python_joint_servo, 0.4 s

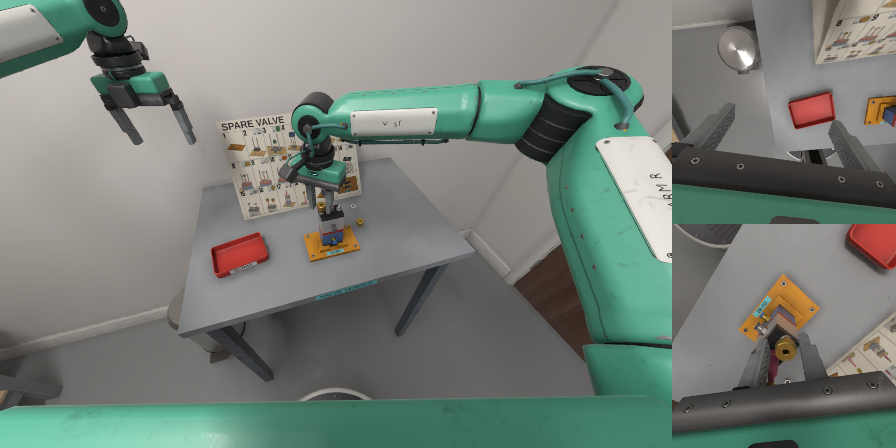R joints 107 14 -100 93 -74 83 -80, 552 31 162, 0 0 -100, 39 92 0, 33. L joints 124 50 -109 83 110 -100 31, 625 378 302, 0 0 -100, 0 -100 0, 110. Torso joints 587. Camera 136 1 529, 69 -1 -72, -1 -100 0
right.servo_j([1.871, 0.238, -1.746, 1.630, -1.288, 1.453, -1.395])
right.gripper.move(0.033)
left.servo_j([2.159, 0.878, -1.903, 1.446, 1.917, -1.745, 0.537])
left.gripper.move(0.110)
torso.move(0.587)

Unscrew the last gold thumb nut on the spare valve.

right.servo_j([1.930, 0.215, -1.821, 1.612, -1.225, 1.393, -0.586])
right.gripper.move(0.039)
